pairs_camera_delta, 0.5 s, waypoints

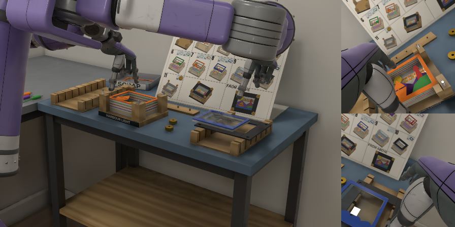R 210 -65 1243, -23 86 46, 55 -28 79, 71, tips 15 -12 123, 15 106 124, 6 43 74, -10 41 66. L -137 -91 1400, -1 95 32, -58 25 -78, 70, tips 15 12 123, 15 -101 125, 7 -43 74, -10 -40 66. Base. Camera 503, 2 -94 -34

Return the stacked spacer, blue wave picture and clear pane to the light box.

R: position x=+0 y=+33 z=+11 grip=-21 thumb thumb_x=+0 thumb_y=+18 thumb_z=+1 index index_x=-1 index_y=-12 index_z=+2 middle middle_x=+0 middle_y=+0 middle_z=+1 ring ring_x=+0 ring_y=+0 ring_z=+0 | L: position x=+38 y=-3 z=-13 rotation rx=-1.5 ry=+1.2 rz=-1.9 grip=-22 thumb thumb_x=+0 thumb_y=-18 thumb_z=+1 index index_x=+0 index_y=+11 index_z=+0 middle middle_x=+0 middle_y=+0 middle_z=+0 ring ring_x=+0 ring_y=+0 ring_z=+0
